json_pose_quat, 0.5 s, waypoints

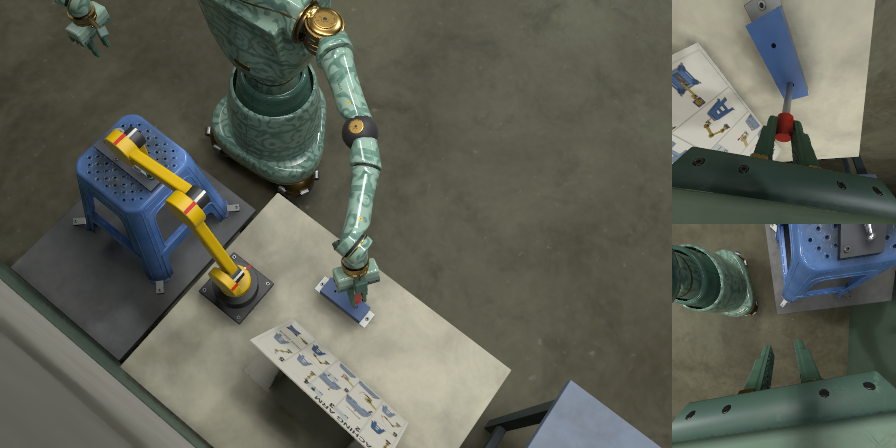R 430 -264 254, -1 11 -99, 100 2 0, 30. L 596 695 134, 26 32 -91, -77 64 1, 21. Base. Camera 1073 799 1877, -33 -14 -93, -55 84 7
{"right": {"position": [0.430, -0.264, 0.254], "rotation": [0.041, -0.699, -0.713, -0.037], "gripper": 0.030}, "left": {"position": [0.596, 0.695, 0.134], "rotation": [0.187, -0.414, 0.886, 0.092], "gripper": 0.021}, "base": [0.000, 0.000, 0.000]}

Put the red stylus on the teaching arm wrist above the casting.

{"left": {"position": [0.597, 0.694, 0.159], "rotation": [0.189, -0.415, 0.886, 0.089], "gripper": 0.000}}
